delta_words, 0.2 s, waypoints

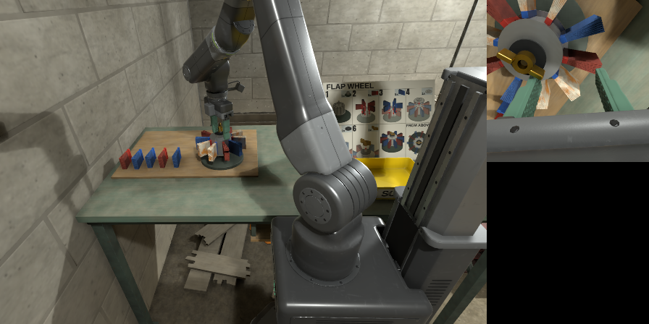R -93 409 835, 0 100 1, 60 0 -80, 63. Base. Camera 558, -2 54 84, 100 3 0

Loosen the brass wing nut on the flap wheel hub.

R right 21 tipnear 1 cw 2 close 1 B500500500
